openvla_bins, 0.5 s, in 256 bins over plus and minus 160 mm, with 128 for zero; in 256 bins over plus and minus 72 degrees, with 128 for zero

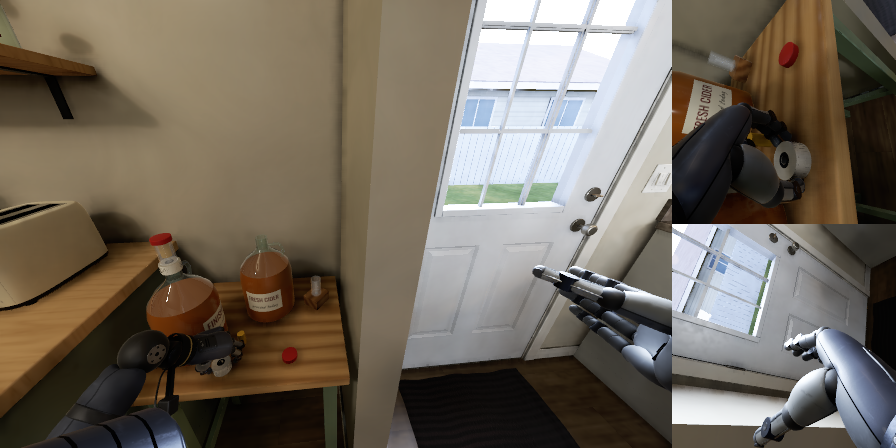R 297 67 292, -41 -39 83, 86 14 49, 96, tips 15 -12 123, 21 106 124, 4 106 125, -13 107 122, -28 104 102. L -298 363 586, -20 74 65, -82 24 -52, 48, tips 15 -15 124, 24 -78 125, 7 -78 125, -10 -40 67, -22 -39 60. Base. Camera 1314, 0 -91 -42

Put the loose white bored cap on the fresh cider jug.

128 128 128 128 128 128 255 128 128 128 128 128 128 128 128 128 128 128 128 128 128 128 128 128 128 128 128 128 70 128 128 128 128 130 128 128 133 128 128 128 128 128 128 128 128 128 128
